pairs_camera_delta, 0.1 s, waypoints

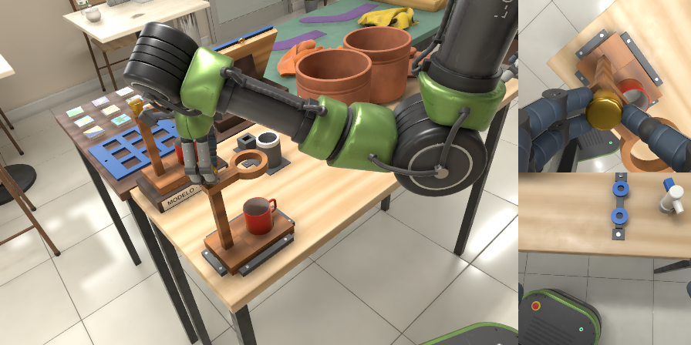R 560 -223 898, -26 49 83, 68 -52 51, 126, tips 0 -75 146, 12 74 147, -12 74 147. L -84 -4 675, 12 77 63, 10 -64 77, 19, tips 0 20 144, 12 -17 146, -12 -16 146. Camera 628, -12 -77 -63

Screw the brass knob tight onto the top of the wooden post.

R: position x=+0 y=+0 z=-1 rotation rx=+0.2 ry=+0.1 rz=-0.4 index index_x=+0 index_y=+0 index_z=+0 | L: position x=+0 y=-1 z=+0 rotation rx=+1.2 ry=+8.5 rz=+6.8 grip=-14 thumb thumb_x=+0 thumb_y=-8 thumb_z=-3 index index_x=+0 index_y=+8 index_z=-2 middle middle_x=+0 middle_y=+6 middle_z=-2
